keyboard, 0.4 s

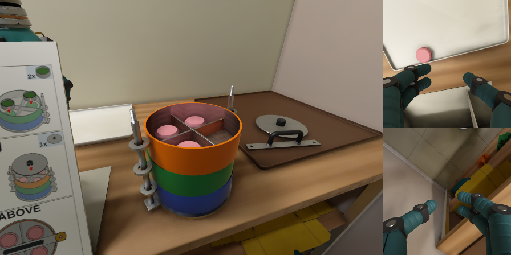R 442 117 97, 0 100 -1, -87 1 49, 30, tips 0 -24 145, 12 23 146, -12 23 147. L -327 130 333, -3 100 3, 100 3 2, 47, tips 0 33 146, 12 -32 147, -12 -32 147. Base. Head 24 30. Camera 260, 0 50 87, 100 0 0

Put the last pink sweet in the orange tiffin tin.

L> a56 f47 w12 k1 q1 l1 x1
